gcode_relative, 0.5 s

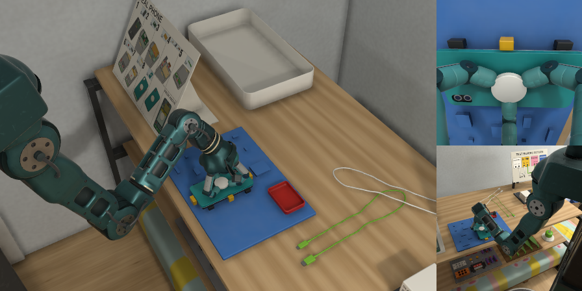R 472 -134 23, 2 -1 -100, -48 88 -2, 31, tips 0 -24 133, 21 12 132, -20 12 133. Base. Camera -262 -603 1041, 60 38 -70, 49 -87 -5

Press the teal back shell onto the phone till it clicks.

G91 G1 X0.3 Y-1.0 Z19.1 A0.0 B0.0 C0.0 S16.7
